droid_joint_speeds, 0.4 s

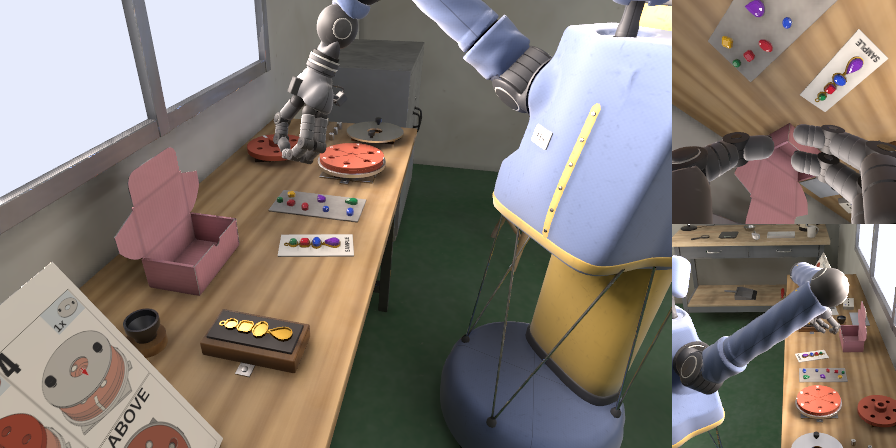R joints 137 33 -118 121 -67 9 72, 732 -124 997, 41 1 -91, -22 97 -9, 18, tips 0 -22 158, 15 19 160, -15 19 160. Torso joints 468. Base. Camera 912 733 1361, -27 -81 -52, -95 32 0

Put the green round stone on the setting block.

[-0.18, 0.09, -0.10, -0.28, -0.13, 0.42, 0.76, 0.89, 0.000, 0.000, 0.000, 0.000, 0.003, 0.000, 0.000, 0.003, 0.000, -0.002, 0.000, 0.000, 0.000]
